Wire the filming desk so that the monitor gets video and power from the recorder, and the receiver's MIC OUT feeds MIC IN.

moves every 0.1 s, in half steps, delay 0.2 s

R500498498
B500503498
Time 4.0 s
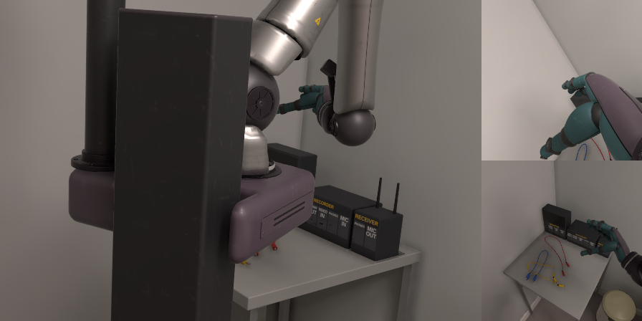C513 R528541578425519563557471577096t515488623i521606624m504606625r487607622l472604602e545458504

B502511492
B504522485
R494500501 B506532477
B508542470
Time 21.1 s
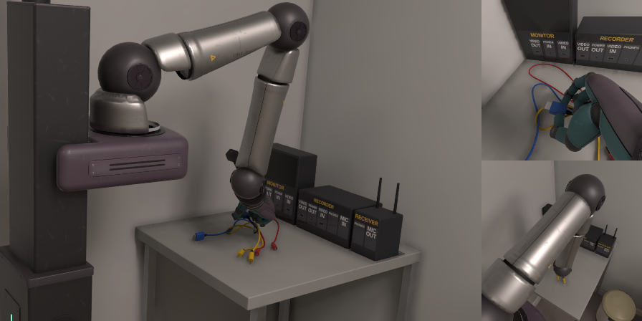C513 R512626635465575555584500554006t520532607i518563608m506545562r490543556l478543551e522503581

R524498515498550499500t501512494
R524500515498550499500t500512494
R522500515498550499500
R523502517498550499500
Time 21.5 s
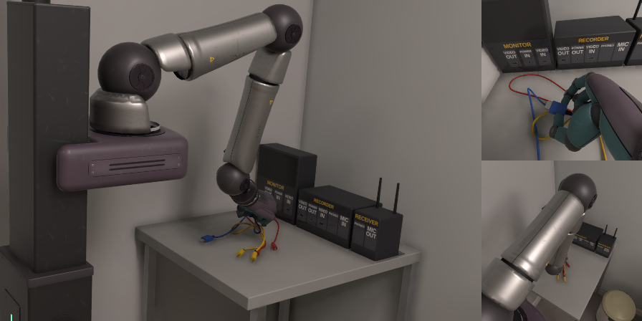C513 R516626638480576562595500531006t520532607i518562608m506545562r490543556l478543551e520504586

R525502517496552499500
R525502517496552499500
R522502515494550500500
R522504515494550500500t500515492i502486492l501499500
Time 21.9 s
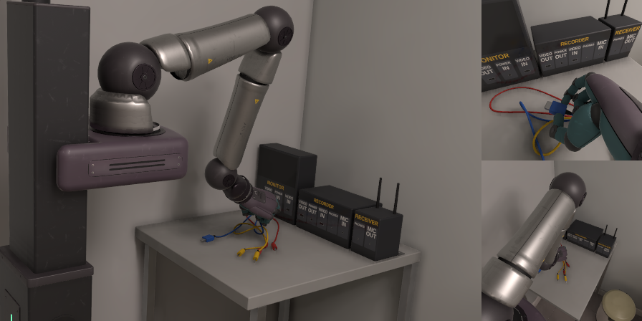C513 R521626641498577564600499504006t520532607i518563608m506545562r490543556l478543551e515505592

R524504515494550500500t500513493i502488493r500500499
R525504517494550501500i502488494
R525504517492550502500t500512494i502489494
R525504517493550504500
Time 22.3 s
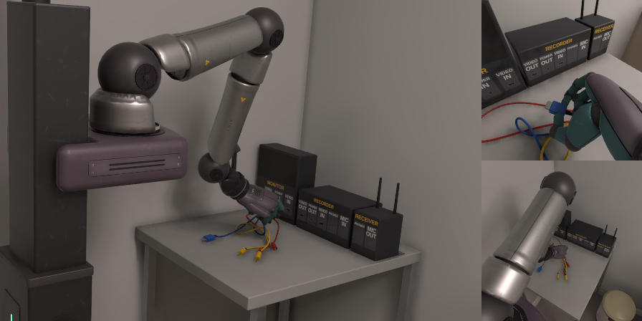C513 R526627644518579559596499472006t520532607i518563608m506545562r490543556l478542551e510507599

R525504517493550504500
R525506518493550504500
R525506518493550504500
R526506520493550506500
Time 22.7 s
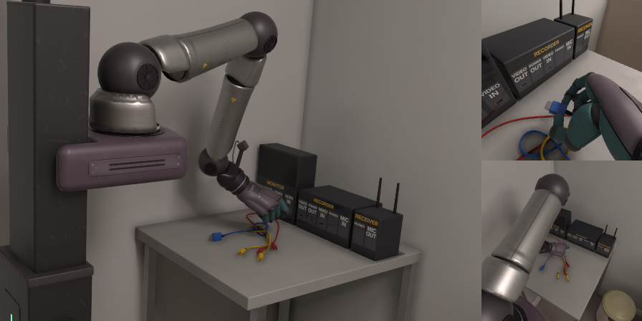C513 R530628647531581550586499449006t520532607i518563608m506545562r490543555l478542550e508509601

R528508522493550506500
R531510523494544508500
R533512525494536508500
R531512525494524508500
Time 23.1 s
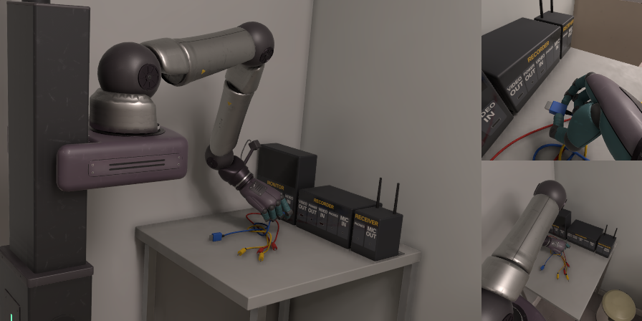C513 R535629650541584536568498427006t520532607i518563608m506545562r490543555l478542550e507515604

R529512526494514510500
R521510519
hold
R505500503
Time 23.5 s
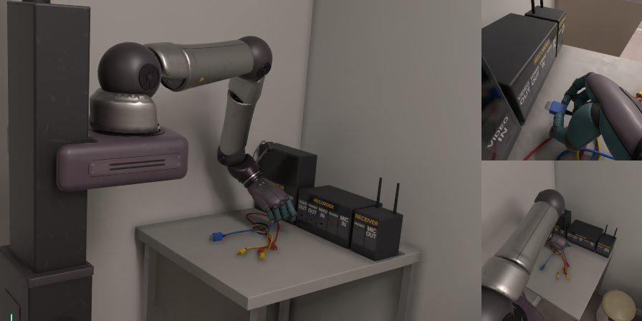C513 R540632654542587526555498417006t520532607i518563608m506545562r490543555l478542550e506522606

hold
hold
hold
hold
R504498499501494498500
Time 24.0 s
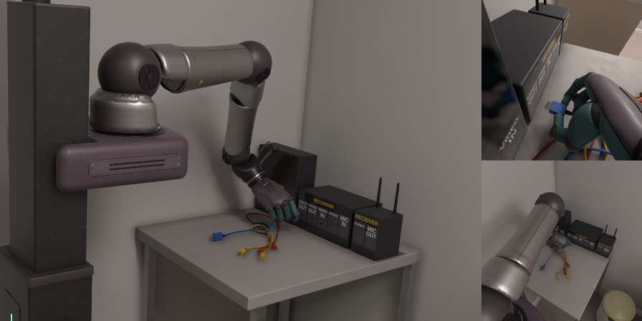C513 R542632656541588525555498416006t520532607i518563608m506545562r490543555l478542550e506524606

R506498500501490498500
R509498502503486495500
R509498504503486495500
R510498506503488495500
R512498507
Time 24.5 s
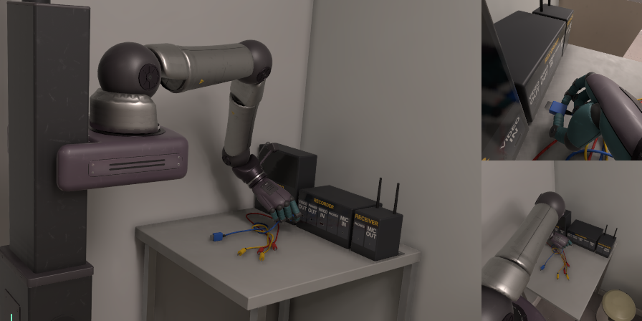C513 R543632656541587527558498419006t520532607i518563608m506545562r490543555l478542550e507524605

R512498507
R512498507
R510498506
R510498506
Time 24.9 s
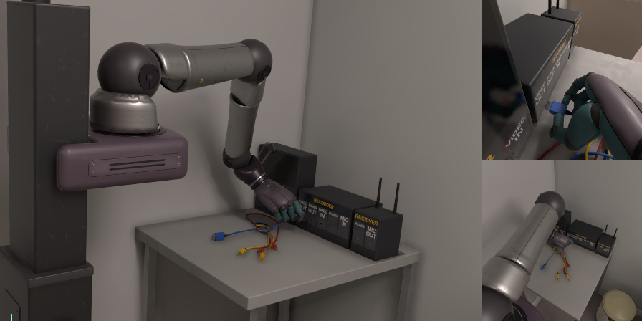C513 R545632658541586530562498422006t520532607i518563608m506545562r490543555l478542550e507524605

R510498506
R509498504
Rt500513493i503488493r499500500
Rt500515492i503485492
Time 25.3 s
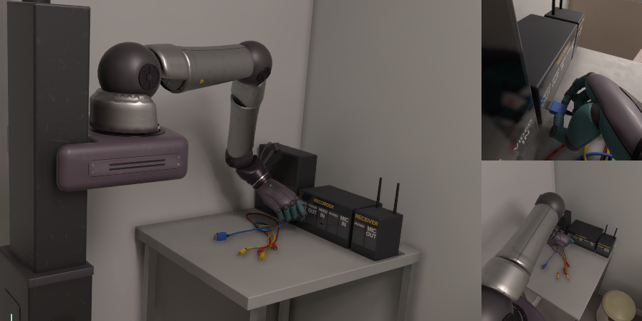C513 R546632659541586530562498422006t520532607i518563608m506545562r490543555l478542550e507524606

R504496501t501518490i503483490
Rt502520488i503481488
Rt503522487i503479487
Rt503524485i502477484
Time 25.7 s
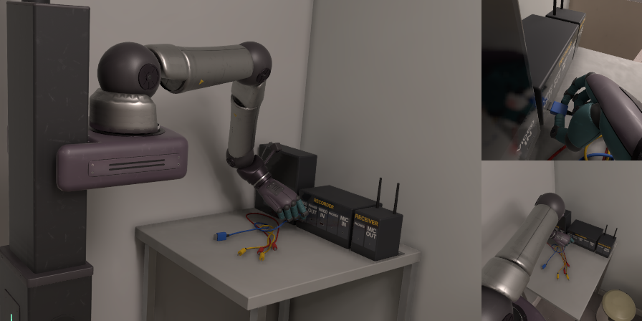C513 R547632660541586530562498422006t518532607i519563608m506545562r490543555l478542550e507525606

R502498500t504524485
Ri505477485
hold
hold
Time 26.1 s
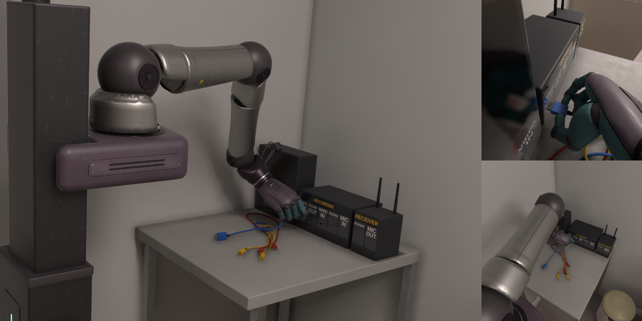C513 R547632660541586530562498422006t518532607i518563608m506545562r489543556l478542550e506525606

hold
hold
R506498499
R509498502
R511496503
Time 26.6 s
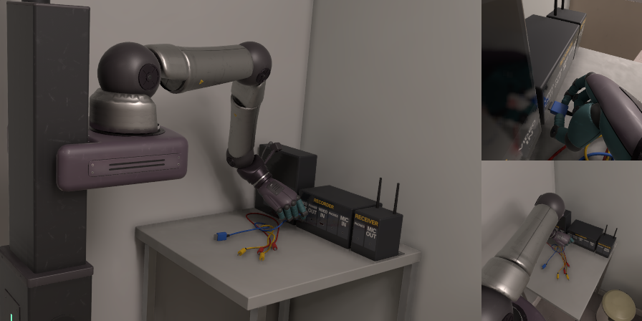C513 R547632660541586530563498422006t519532607i518563608m506545562r489543556l478542550e506525606

R514496505
R516494506
R516494506
hold
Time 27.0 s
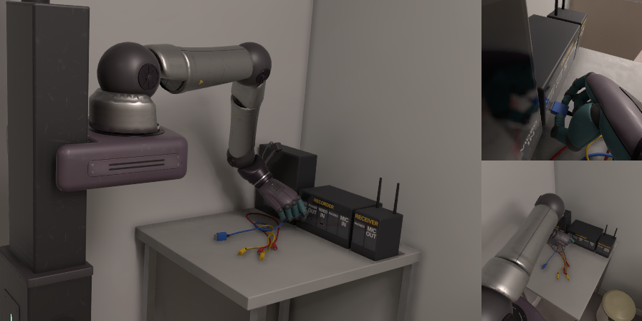C513 R547632660541586530562498422006t518532607i518563608m506545562r489543555l478542550e506525606

hold
R506496499
R501498498
R499498494
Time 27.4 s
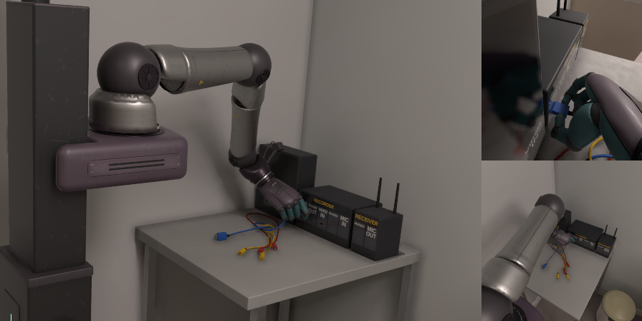C513 R548632661541586530563498422006t518533607i518563608m506545562r489543556l478542550e506526606

hold
R499498494
hold
hold
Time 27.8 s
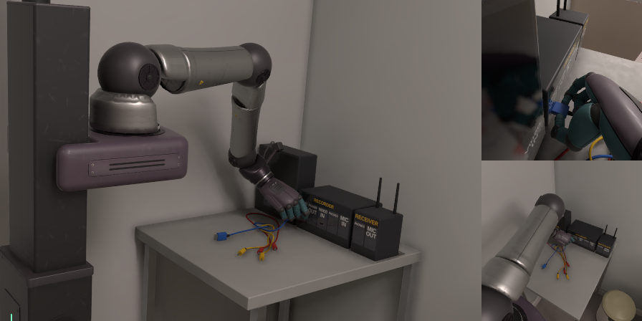C513 R548632661541586530563498422006t518532607i518562608m506545562r489543556l478542550e507525606

R503498497
R508496500
R511496503
Rt503519489i504483490
R509496502t501507497i501493497
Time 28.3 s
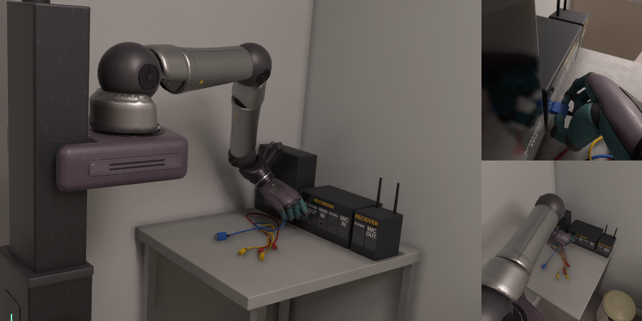C513 R548632661541586530563498422006t518532607i518562608m506545562r489543556l478542550e506525606

R504498499t500499500i500501500
Rt501496501i500503500
Rt501495501i500505500
Rt500496501i499504500
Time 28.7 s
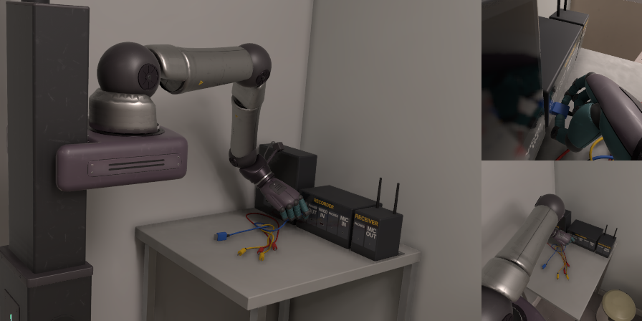C513 R549632661541586530562498422008t518531607i518563608m506545562r489543556l478542550e506526606

R497496495t500498499m500500502r500499501l500499501
R491482488502500500500t499499499m500499506r500499502l501497503
R485468479503500497500t499500499m500498507r500500505l500499504
R468460463508500490500t499500499m500499507r500499504l500499503
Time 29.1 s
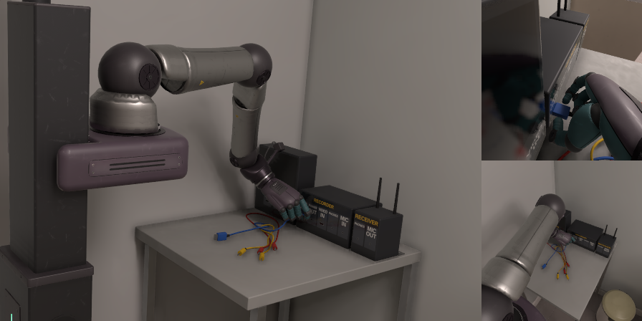C513 R549632661541586530562498422014t518527608i517568608m506545564r490542556l478541551e507526606

R450460449513500484500m500500506r500499506l501500505
R425468438514500482500r500499505
R406478435515500484500t500504500i500496500r500499505l501500504
R391490436513500486500t500505499i501495498r500500502l500500501
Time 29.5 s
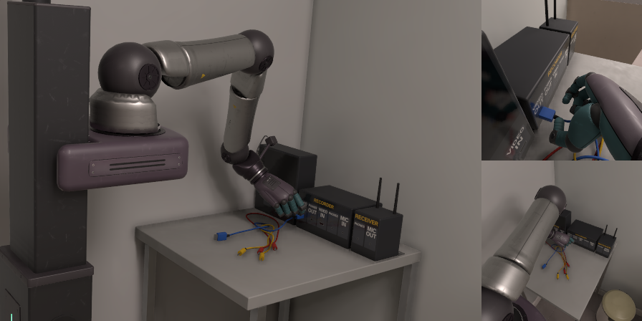C513 R542625654547581535562498422014t517527606i517568608m506543573r490541564l479539558e506516605

R386498440512500489500t500503500i500496500m500500501r500500501l500500501
R385504442508500492500t501504498i501495498m500500499r500500499l500500499
R385508442507498494500t500500501i500500501m500500501r500500501l500500501
R385512442t500503499i501495498m500500499r500500499l500500499
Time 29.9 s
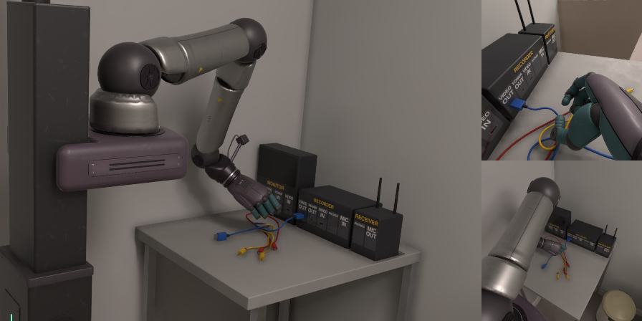C513 R526624645552576540562499422007t517531606i518563608m506543574r490540566l479539559e503512607

R385516442500500502500t500498501i500502501m500500501r500500501l500500501
R387522444497500505500
R389526445496500507500
R401524450494500508500
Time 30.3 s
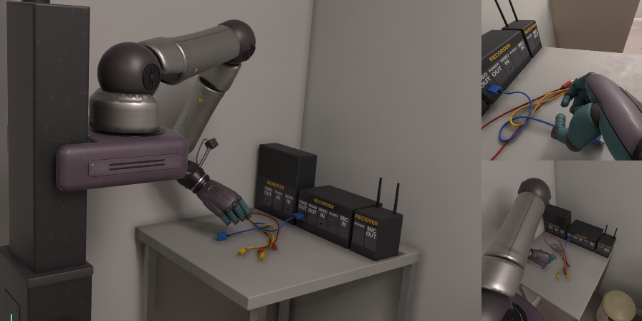C513 R507626636552574542563500422005t518532606i518562607m506543574r490540566l478539559e497513611

R415520457496500507500l501500500
R434516467496500507500
R453512475
R473506484
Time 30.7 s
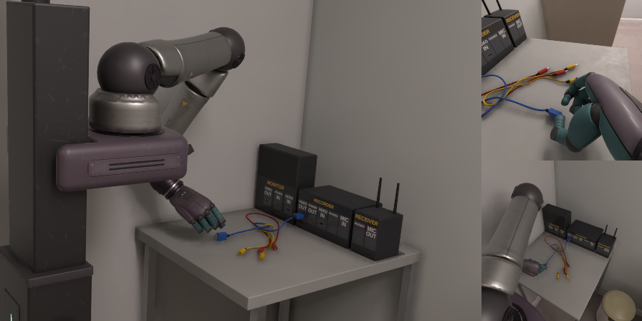C513 R490631628549578540563500422008t518530606i518564608m506543574r490540566l479539560e490519616

R487502491
hold
hold
hold
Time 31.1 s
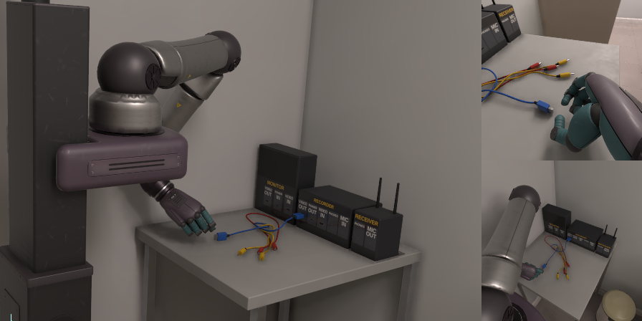C513 R487632626548579539563500422008t518530606i518564608m506543574r490540566l479539560e489520617

R507500504494500501500
R515502511488500503500
R527502518481500507500
R534504522477500508500
R537504526475500508500
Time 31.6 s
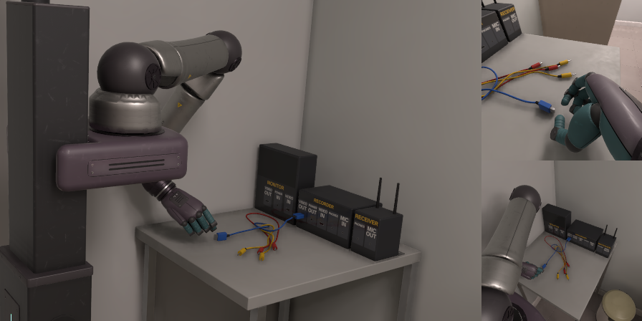C513 R489632628547581535563497422008t518530606i518564608m506543574r490540566l479539560e490520616

R535508524477500508500
R525510518483500504500
R517514510
R507516502
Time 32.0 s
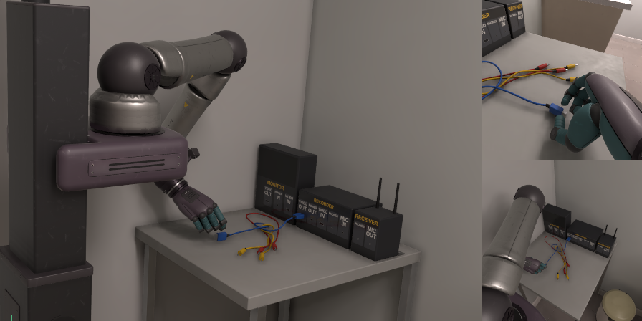C513 R494634632543587524563489423008t518530606i518564608m506543574r490540566l479539560e493520615

R503516497498500500500
R502512493
R503506489
R505504486495500497500
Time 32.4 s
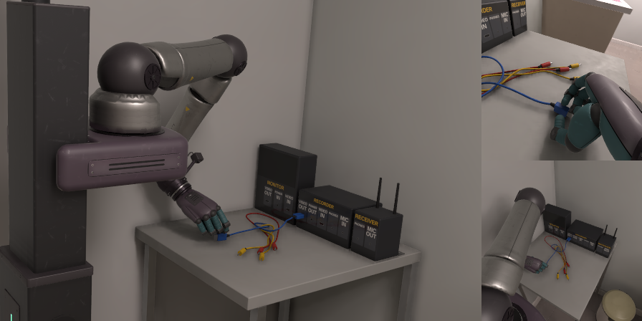C513 R495636632543588522563488424008t518530606i518563608m506543574r490540566l479539560e493522615

R506506484492500494500i499501501
R505508486487500491500
R503512489487500489500
R502514491i499501502
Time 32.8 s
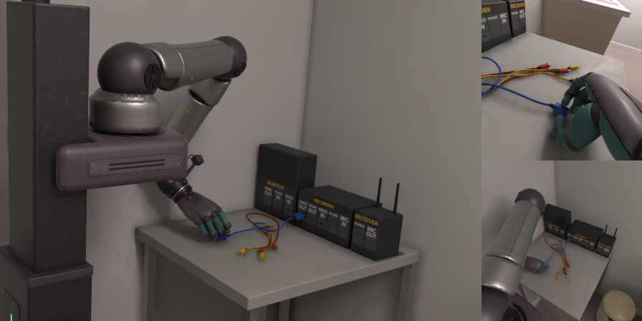C513 R496637631545587519563484424007t518530606i518562606m506543574r490540566l479539560e492523615

R500514492i499500502
R504512491
R507504486i500499500
R508504482505500505500
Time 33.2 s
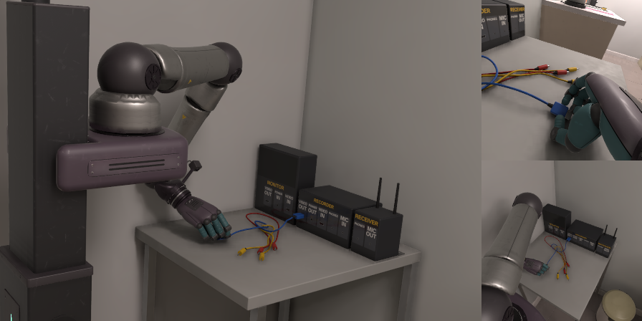C513 R497639629549586515562478425008t518530606i517564609m506543574r490540566l479539560e490527617

R508504482513500509500i500499499
R507504486518500514500
R505504488521500517500
R504504493523500519500t499501500
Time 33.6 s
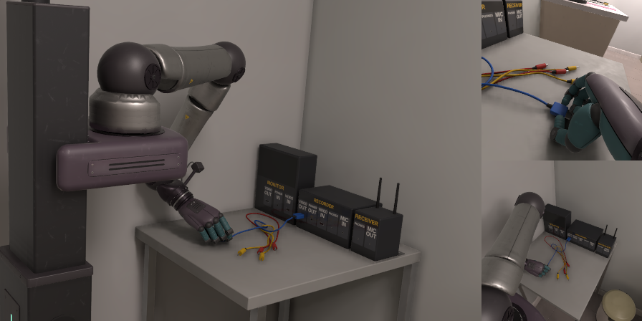C513 R498640627546587518563483424008t518530606i518564608m506543574r490540566l479539560e492526616

R502506493523500519500
hold
R499502496508500508500
hold
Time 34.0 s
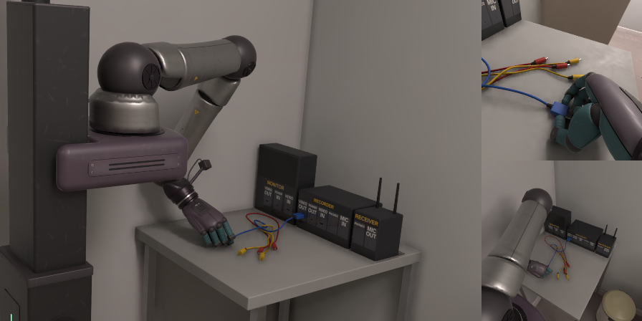C513 R498641627536588530564500423008t518530606i518564608m506543574r490540566l479539560e499521611

Rt500504499i501496499r500500499
Rt501513494i502488494m500500498r500500497l500500498
Rt503521489i504481489m500500497l500500497
Rt503523487i504479487m500500497r500500497l501500497
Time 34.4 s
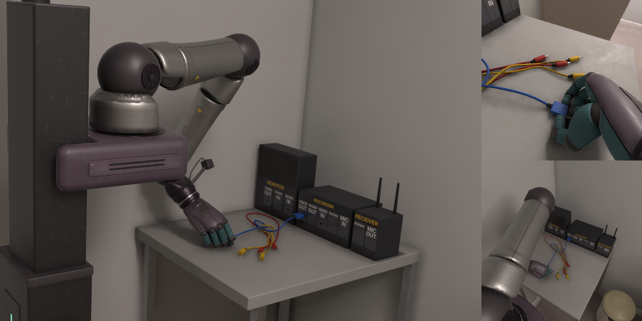C513 R498641626535588531564502423006t517532606i518563607m506543574r490540565l479539559e500521611

Rt503523486m500500497r500500497l501501497
Rm500500497r500500497
R501500498i504478486m500500497r500500497l500500498
Rm500500497r500500497l500500498
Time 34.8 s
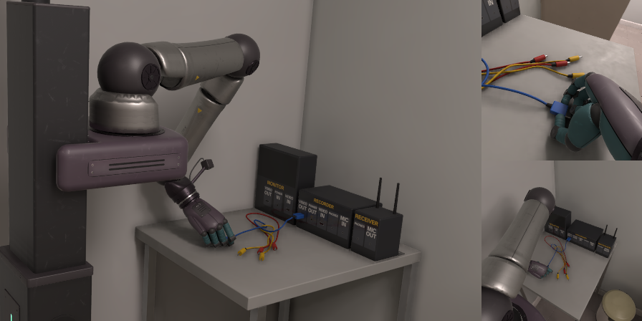C513 R498641626535588531564502423006t518532606i519563608m506543570r490540561l479540555e500521611

hold
R497496495502500500500t502523485m500500497r500501497l500501498
R492490492
R484480483503500497500
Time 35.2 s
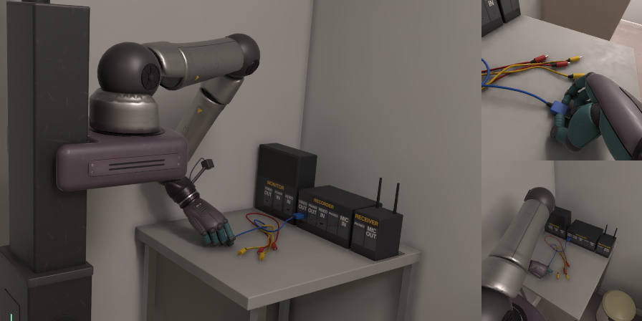C513 R498641626535588531564502423006t519532607i518563608m506543566r490540558l479540553e500521611

R476470479503500495500t501519488i504481488m500501498r500501499l500501499
R474458478505500495500t500515491i503485491m500501497r500501498l500501498
R476454479505500495500t500510494i502489494e494476500
R486462485505500495500m500501499r500501499
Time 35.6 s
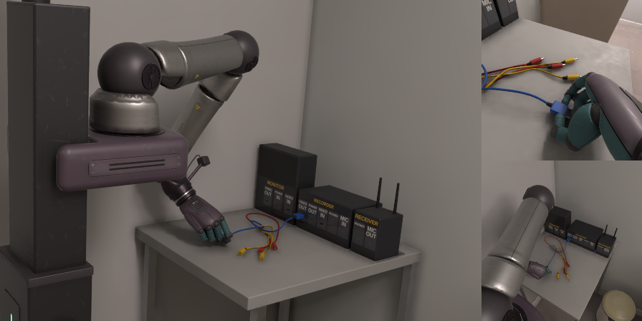C513 R495637624537587532564502423006t518533607i518563608m506544563r490542556l478542551e498518611

Rr499502500
hold
hold
hold
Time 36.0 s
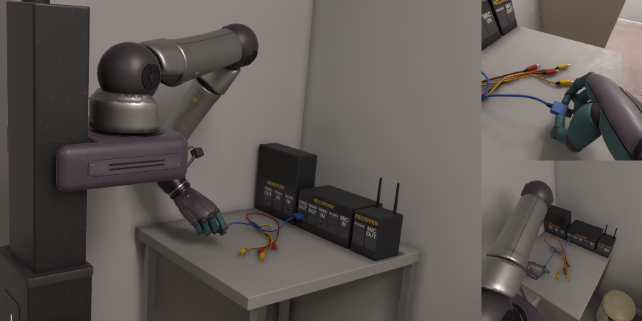C513 R494632622539586534564502423007t518532606i518563608m506545562r490543556l478542550e498515611

R509494510501500498500
R522488523504500493500
R537482542507500488500
R549476556511500485500
R561474569512500483500
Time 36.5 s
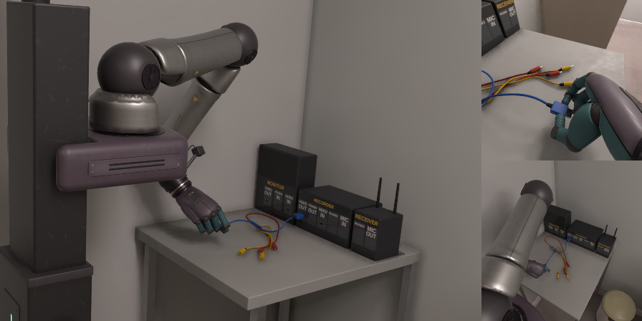C513 R496631625540584535564501423007t518532606i518563608m506545562r489544556l478542550e498515611

R569474578512500483500
R574478583509500487500
R577484586
R579494587498500500500
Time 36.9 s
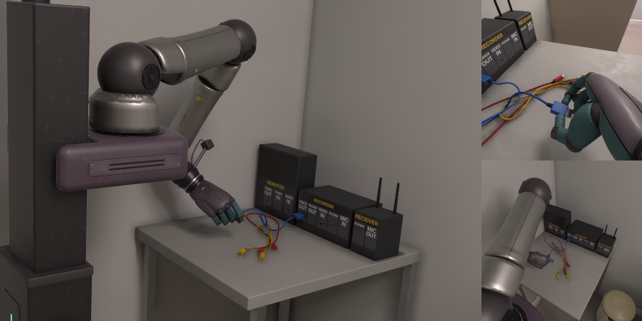C513 R506627637548578540564500423007t518532606i518563608m506545562r489544556l478542550e497513611

R580504589493498506500
R580512589486498512500
R579518587483498516500t500512495i502488494l500500501
R573520579484500518500t501514493i503486492
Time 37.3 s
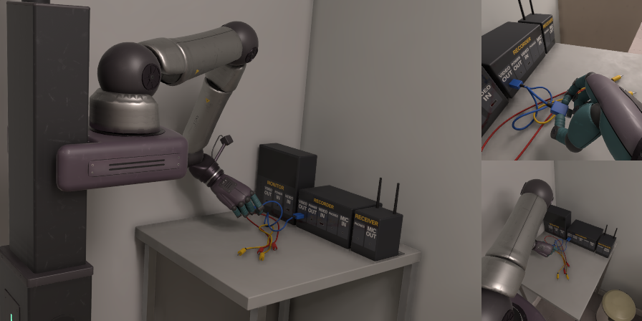C513 R519627652548579539564499423007t518532606i518563608m506545562r489544556l478542550e498514611

R562520565486500518500t501517491i503484490
R547518548489500513500t502519490i504482489
R533514533492500510500t502521488i503480487
R521508517t503523486i504478485
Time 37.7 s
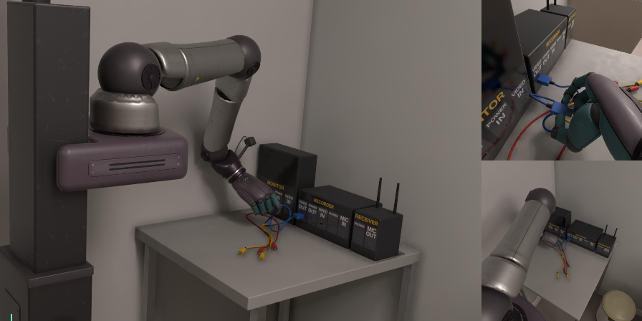C513 R531631665539587531564498423007t517532606i519563608m506545562r489544556l478542551e500524610

Rt503519489i504481488l501500500
Rt502515492i502485491m500501499r500500498l500501499
Rt502510495i502489494
Rr500500499
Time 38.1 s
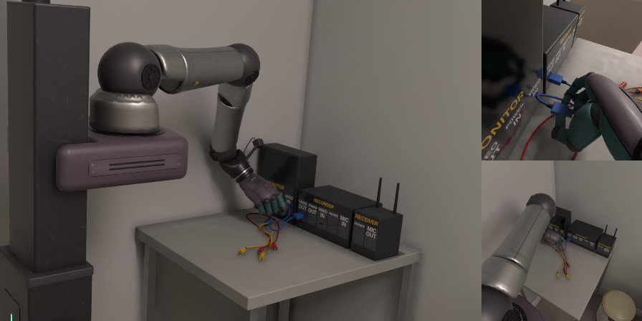C513 R533632668537588529564498423007t517532606i518563608m506545562r489544556l478542551e500526611

Rm500499501r500500501l501499501
R504498501499500502500
R512498505496504507500
R518498508494504510500
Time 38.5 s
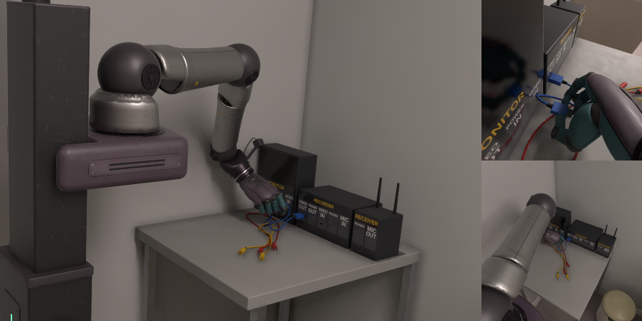C513 R533632668537588529564498423007t517532606i518563608m506545562r490543555l478542550e500526611

R519498510496504507500
R516498508t502513494i502487493
R514498507t502516492i503485491
R512498505t502512495i502489494
